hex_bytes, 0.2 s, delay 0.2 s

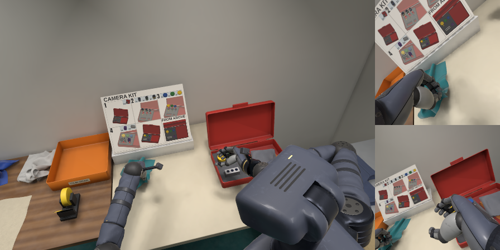R 81 776 688, -83 50 24, 28 0 96, 40, tips 15 19 124, 21 74 125, 4 74 125, -13 75 122, -27 77 109. L -270 915 709, -1 100 3, 21 3 -98, 0, tips 15 -46 121, 21 -59 125, 4 -56 124, -13 -53 122, -28 -55 109. Base. Camera 977, -4 64 76, 100 7 0

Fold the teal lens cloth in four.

8008008008008008009568008008008008008008008008008008008008008008008058087FF800800800FFF800800800800800800800800800800800800800800800800800800
